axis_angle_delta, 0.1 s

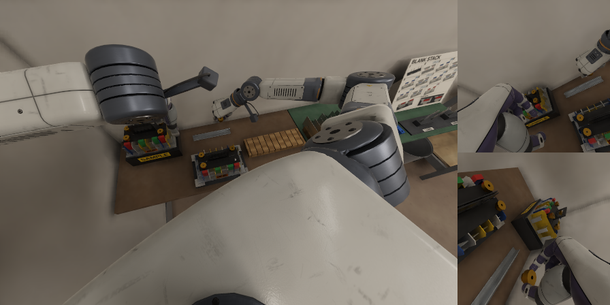R 513 -308 183, 37 -9 -92, 30 95 3, 11, tips 15 28 124, 15 63 125, 6 45 62, -10 42 56, -22 42 51. L 392 -82 418, 0 0 -100, -97 24 0, 15, tips 15 -26 124, 15 -68 126, 7 -44 74, -10 -40 66, -22 -39 59. Base. Head -38 61. Camera 102 -40 735, 38 -30 -87, -61 -79 0

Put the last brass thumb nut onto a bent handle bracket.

right position: -5.3 1.4 0.0; rotation: -0.02 -0.02 1.00 4.0; gripper: 0.0; thumb: 0.1 1.3 -0.3; index: 0.2 -1.2 -0.4; middle: 0.0 0.0 0.1; ring: 0.0 0.0 0.0; little: 0.0 0.0 0.0
left position: 0.0 0.0 0.0; thumb: 0.0 0.0 0.0; index: 0.0 0.1 0.0; middle: 0.0 0.0 -0.1; ring: 0.0 0.0 0.0; little: 0.0 0.0 0.0
